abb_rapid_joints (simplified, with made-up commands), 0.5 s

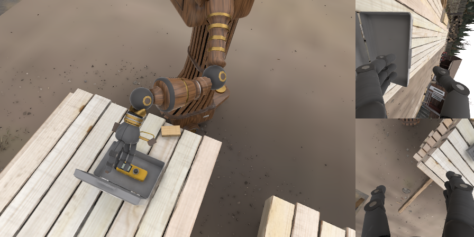R joints 111 -22 5 9 -115 -66, 665 23 1346, 0 0 -100, 0 100 0, 126, tips 0 -75 145, 23 74 147, 0 74 147, -23 74 147. L joints 24 51 80 12 -61 -138, 656 724 1078, 60 60 -52, 37 37 85, 80, tips 0 50 145, 23 -48 146, 0 -48 146, -23 -47 146. Torso joints 799. Camera 651 1060 1853, -28 -47 -84, -92 39 9
T_ROB_R: MoveAbsJ [111.4,-21.7,5.3,8.5,-115.1,-66.1], v10, fine, tool0;
T_ROB_R: g_MoveTo 126.1;
T_ROB_R: Set_thumb [0.0,-75.3,145.1];
T_ROB_R: Set_index [23.0,73.6,146.7];
T_ROB_R: Set_middle [0.0,73.6,146.7];
T_ROB_R: Set_ring [-23.0,73.6,146.7];
T_ROB_L: MoveAbsJ [23.8,50.9,80.4,11.9,-60.8,-138.4], v10, fine, tool0;
T_ROB_L: g_MoveTo 79.9;
T_ROB_L: Set_thumb [0.0,49.7,145.0];
T_ROB_L: Set_index [23.0,-47.8,146.5];
T_ROB_L: Set_middle [0.0,-47.9,146.5];
T_ROB_L: Set_ring [-23.0,-47.4,146.5];
Set_torso [799.4];

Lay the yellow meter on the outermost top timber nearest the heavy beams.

T_ROB_R: MoveAbsJ [108.7,-21.8,10.2,7.7,-117.4,-65.8], v40, fine, tool0;
T_ROB_L: MoveAbsJ [23.6,52.9,80.3,23.4,-67.9,-128.5], v100, fine, tool0;
T_ROB_L: g_MoveTo 66.5;
T_ROB_L: Set_thumb [0.0,38.0,144.0];
T_ROB_L: Set_index [23.0,-40.8,146.5];
T_ROB_L: Set_middle [0.0,-41.6,146.4];
T_ROB_L: Set_ring [-23.0,-41.2,146.4];
